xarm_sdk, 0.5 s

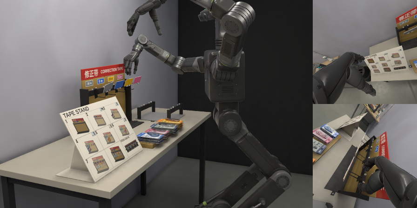R 515 -361 333, 10 -6 -99, 46 89 -1, 48, tips 15 16 124, 24 79 125, 6 79 125, -10 41 66, -21 39 60. L 370 364 567, 0 0 -100, -100 0 0, 96, tips 15 12 123, 21 -106 124, 4 -106 125, -13 -107 122, -28 -104 102. Base. Camera 264 1736 542, 5 -98 -19, -100 -4 -1
right.set_servo_cartesian([515.3, -361.4, 333.1, -179.7, 6.7, 152.6])
right.set_gripper_position(427)
right.move_thumb(15.2, 15.9, 124.2)
right.move_index(23.7, 78.8, 125.3)
right.move_middle(6.2, 79.3, 125.1)
right.move_ring(-9.9, 40.5, 65.9)
right.move_little(-21.4, 38.9, 59.5)
left.set_servo_cartesian([370.2, 364.5, 567.2, 179.9, -0.2, -90.0])
left.set_gripper_position(850)
left.move_thumb(15.0, 12.0, 123.1)
left.move_index(21.1, -105.6, 124.2)
left.move_middle(4.0, -106.2, 125.3)
left.move_ring(-12.6, -106.9, 121.5)
left.move_little(-28.2, -104.4, 102.2)
base.move(0.0, 0.0, 0.0)

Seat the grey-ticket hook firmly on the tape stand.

right.set_servo_cartesian([485.9, -368.7, 348.1, -180.0, 7.0, 158.4])
right.set_gripper_position(557)
right.move_thumb(15.2, 7.7, 124.2)
right.move_index(23.5, 85.6, 125.2)
right.move_middle(6.2, 85.5, 125.0)
right.move_ring(-9.9, 40.5, 65.3)
right.move_little(-20.6, 39.0, 59.5)
left.set_servo_cartesian([369.5, 363.6, 567.6, 179.9, -0.2, -90.0])
base.move(-0.2, -0.1, 0.0)
